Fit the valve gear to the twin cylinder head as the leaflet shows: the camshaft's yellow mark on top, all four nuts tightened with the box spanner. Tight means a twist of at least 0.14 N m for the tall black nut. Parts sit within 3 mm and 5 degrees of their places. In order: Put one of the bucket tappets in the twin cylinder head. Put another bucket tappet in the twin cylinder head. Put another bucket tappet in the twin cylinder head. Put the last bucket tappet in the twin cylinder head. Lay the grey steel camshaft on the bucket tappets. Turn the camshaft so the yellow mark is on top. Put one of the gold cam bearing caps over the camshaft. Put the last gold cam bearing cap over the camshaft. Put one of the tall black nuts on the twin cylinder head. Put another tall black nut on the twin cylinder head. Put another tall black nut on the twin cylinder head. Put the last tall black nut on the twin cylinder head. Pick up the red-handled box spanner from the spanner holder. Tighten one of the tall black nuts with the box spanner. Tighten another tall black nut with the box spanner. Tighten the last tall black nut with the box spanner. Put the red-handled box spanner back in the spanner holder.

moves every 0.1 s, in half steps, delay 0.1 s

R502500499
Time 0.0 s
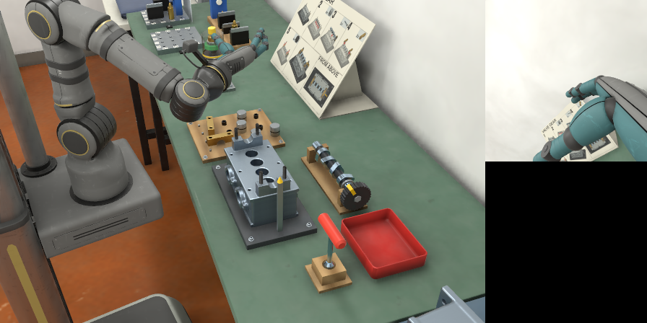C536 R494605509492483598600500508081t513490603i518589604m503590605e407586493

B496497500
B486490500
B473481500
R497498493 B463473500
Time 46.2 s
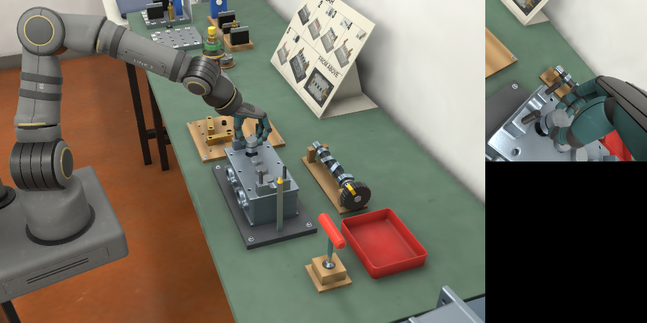C536 R499665499500600500596500529021t513521604i521555605m505555605e400593492

hold
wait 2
R499508498t503514496
R497518499497498499500
R497524499
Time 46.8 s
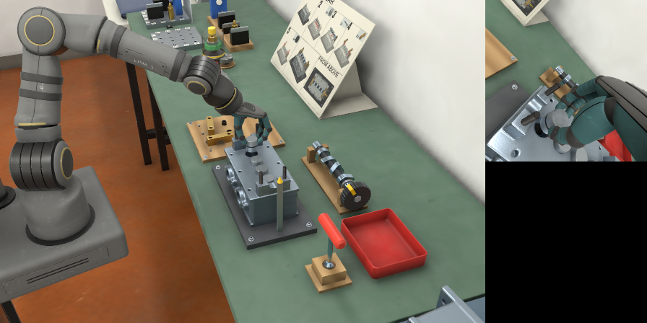C536 R499665499500600500596500529021t513521604i521555605m505555605e401593493

R499526498
R501528497500500500500
R501530497
R502522499
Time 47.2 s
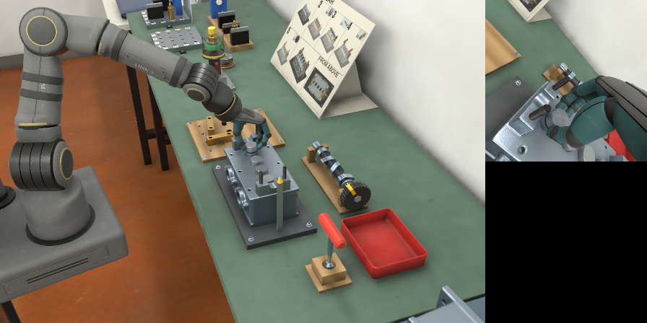C536 R498669499500600499595500530021t514521604i521555605m505555605e402593492

hold
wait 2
Rt501511498i498494499m500496499
Rt500504500i499498500m500499500
Rt500499500i500501500m500501500
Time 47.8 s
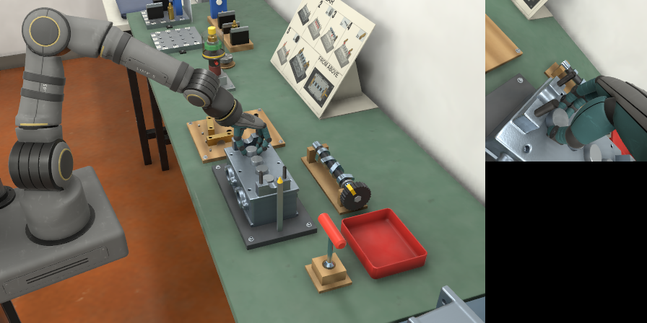C536 R499672499500600500596500530021t514521604i521555605m505555605e403593492

Rt500499500m500501500
Rt500498500i500502500m500502500
Rt500497500i500503500m500503500
Rt500494500i500507500m500507500
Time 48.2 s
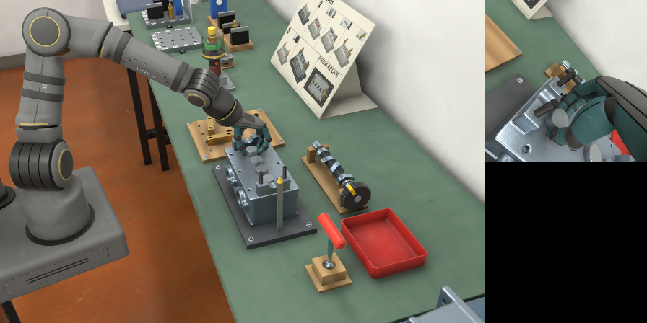C536 R499671499500600500596500530024t514520604i521557605m505556605e403593492

Rt499493500i500508500
Rt499493500i499508500m500504500
hold
Rt499496500i499504500m500501500
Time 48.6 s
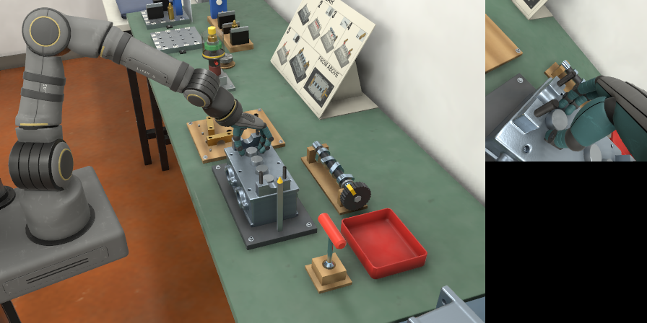C536 R499672499500600500596500530035t513515604i520563605m505562605e403593492

Rt499497500
Rt499500500i500501500
Rt500505500i500499500m500499500
Rt500511499i500495500m500496499
Rt501517497i500492499m500493498
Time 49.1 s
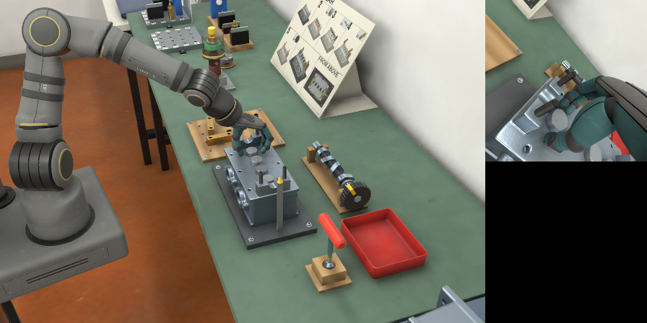C536 R499672499500600500596500530038t513514604i520566605m505563605e403593492

Rt501517497i500492499m500493498
R512488497501500497500t501509498i500495499m500497499
R532460493504500490500t500498500i500504500m500505501
R560444488506500478500t499488501i500511501m500512502
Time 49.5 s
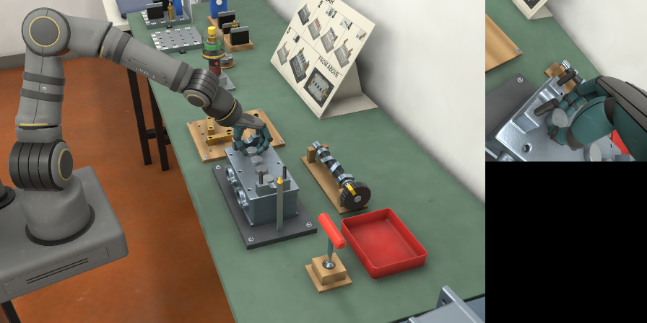C536 R498671499500600500595500530023t513522603i520559604m505557603e403593492

R586450484510500468500t499487501i500513501m500514502
R600472480512500460500
R606488478510500457500m500505500e562512483
R609500475508502462500e571538525
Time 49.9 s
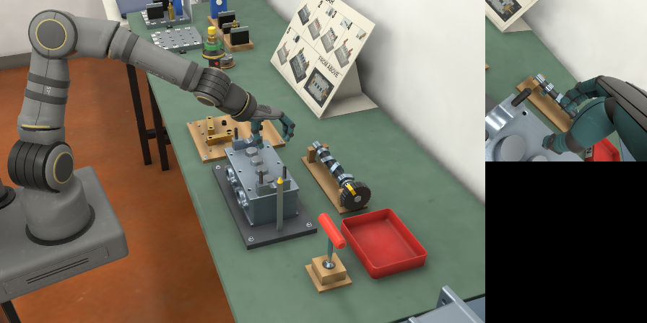C536 R513664497518598506594481530050t512508605i520571605m505571605e408593488

R617510475504502472500e587570564
R626520476502500488500e604600574
R632530478499498503500e620622559
R618544481497498514500e615620526
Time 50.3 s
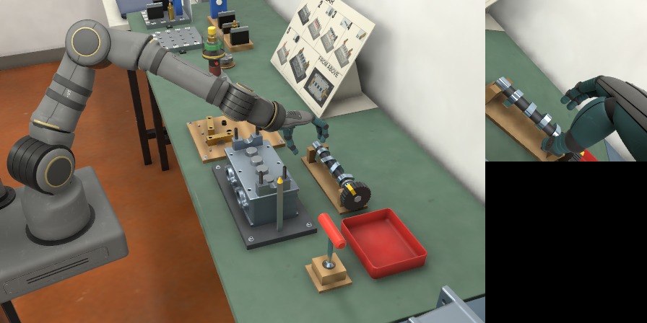C536 R533665493531595508590468528053t512507605i520572605m506572605e421602495

R595556484498500516500e600614506
R572562485498502516500e583630511
R544548492500500511500e554614516
hold
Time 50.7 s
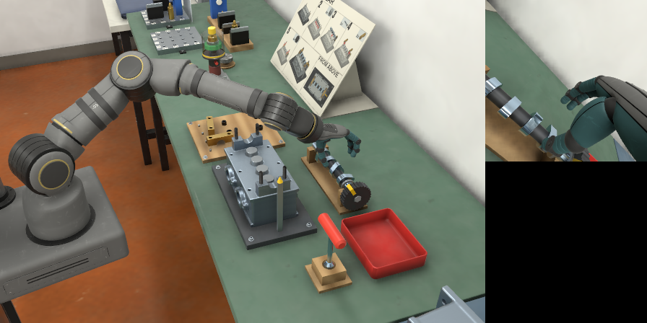C536 R549674490522597506593477528053t512507605i520572605m506572605e439622498

R506510504
hold
hold
hold
R500520500
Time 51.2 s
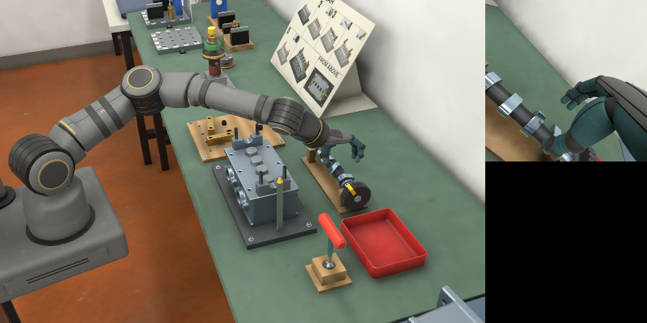C536 R550676490521598507593478529053t512507605i520572605m506572605e442631500

R500540500
R500552500
R501548497
R499542498
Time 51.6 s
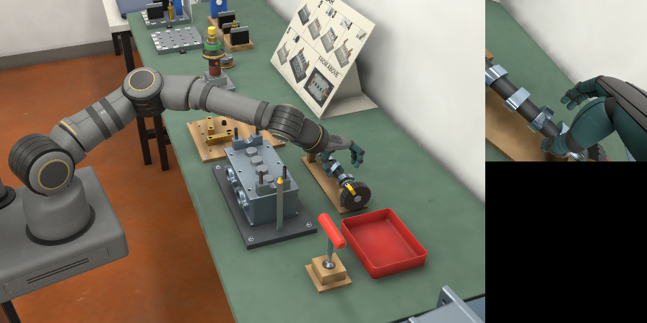C536 R550681490521598507593478529053t512507605i520572605m506572605e443633500

R499536498e504522505
R500526500
hold
hold
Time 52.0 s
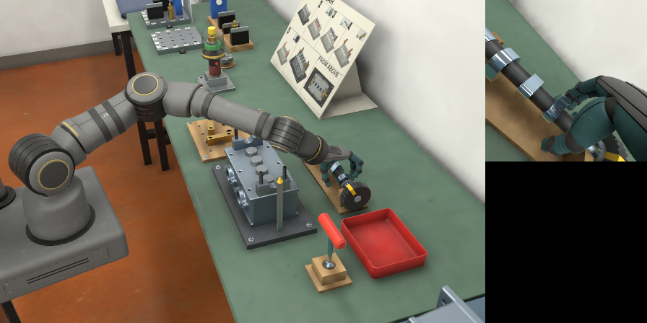C536 R550687490521598507593478529053t512507605i520572605m506572605e443636501

hold
hold
Rt500504500i500495500m500495500
hold
Ri500495500m500495500
